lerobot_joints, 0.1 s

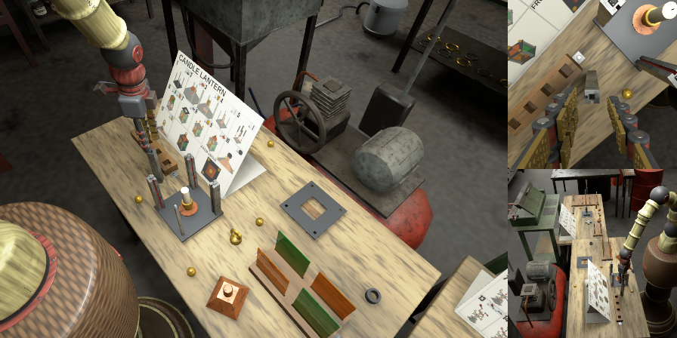R joints -19 7 42 104 1 27 72, 458 149 200, -1 0 -100, -80 -60 0, 36. Torso joints 363. Camera 139 -424 863, 51 34 -79, 61 -79 6
{"j1.pos": -18.9, "j2.pos": 7.3, "j3.pos": 42.2, "j4.pos": 103.6, "j5.pos": 0.5, "j6.pos": 26.9, "j7.pos": 71.6, "grip.pos": 27, "t1.pos": 362.8}

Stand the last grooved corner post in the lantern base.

{"j1.pos": -19.0, "j2.pos": 7.9, "j3.pos": 42.5, "j4.pos": 103.2, "j5.pos": 0.5, "j6.pos": 26.5, "j7.pos": 72.2, "grip.pos": 27, "t1.pos": 362.8}
